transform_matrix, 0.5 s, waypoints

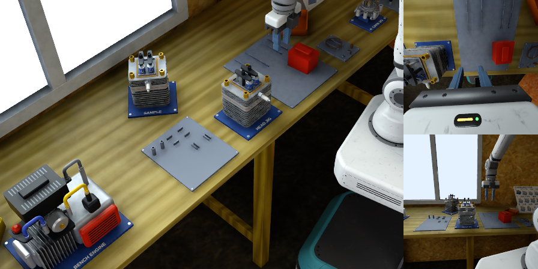R 446 0 171, 0 1 -100, -16 -99 -1, 34. Base. Camera -150 1203 1247, 41 -53 -74, -83 -56 -6
matrix: 0.986 -0.165 -0.003 0.446 -0.164 -0.986 0.009 0.000 -0.004 -0.009 -1.000 0.171; gripper: 0.034
base: 0.000 0.000 0.000

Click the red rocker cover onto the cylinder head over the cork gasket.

matrix: 0.991 -0.131 -0.001 0.428 -0.131 -0.991 0.001 -0.118 -0.001 -0.001 -1.000 0.104
